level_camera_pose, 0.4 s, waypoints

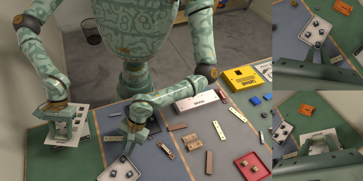R -291 619 213, -6 80 -59, -100 0 10, 52. L -39 669 170, -28 82 -50, -88 0 48, 22. Base. Camera 738, 0 83 56, 100 0 0
R427655303494580441400500510052 L490667292472582450412500548022 B500500500

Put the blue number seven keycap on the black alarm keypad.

R427655303494580441400500510042 L486677286473581448411499545022
